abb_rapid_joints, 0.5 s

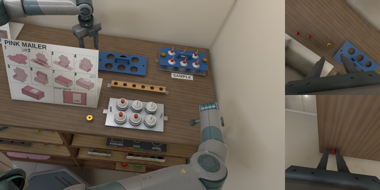R joints 82 44 -111 61 -116 61 -88, 767 -577 19, 25 -43 -87, 87 50 0, 28. L joints 86 28 -89 72 86 -87 -61, 732 202 132, 0 0 -100, 97 -26 0, 67. Torso joints 785. Base. Camera 171 -388 950, 50 22 -84, 55 -83 12
T_ROB_R: MoveAbsJ [82.5,44.5,-110.6,61.2,-115.5,61.0,-88.3], vmax, fine, tool0;
T_ROB_R: g_MoveTo 28.3;
T_ROB_L: MoveAbsJ [85.5,28.1,-89.2,72.2,86.4,-87.4,-61.1], vmax, fine, tool0;
T_ROB_L: g_MoveTo 66.8;
Set_torso [785.2];
Set_base [0.0,0.0,0.0];

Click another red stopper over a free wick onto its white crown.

T_ROB_R: MoveAbsJ [84.1,45.4,-110.5,63.5,-115.6,62.8,-87.9], vmax, fine, tool0;
T_ROB_R: g_MoveTo 0.1;
T_ROB_L: MoveAbsJ [85.5,28.2,-89.2,72.2,86.4,-87.4,-61.1], vmax, fine, tool0;
Set_base [-0.1,0.1,0.0];
